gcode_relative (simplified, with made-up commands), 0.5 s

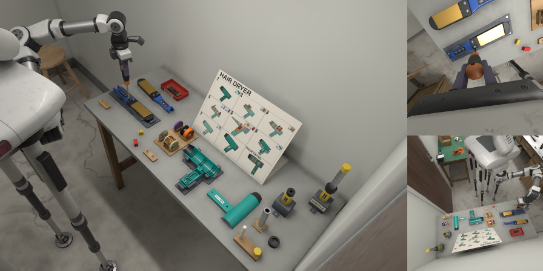R 652 -26 217, 0 0 -100, -49 -87 0, 31. Base. Camera -140 -793 1021, 60 27 -75, 48 -87 7

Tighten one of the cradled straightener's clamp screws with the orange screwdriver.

G91 G1 X0.8 Y1.8 Z-0.6 A-0.3 B0.0 C60.3 S21.4
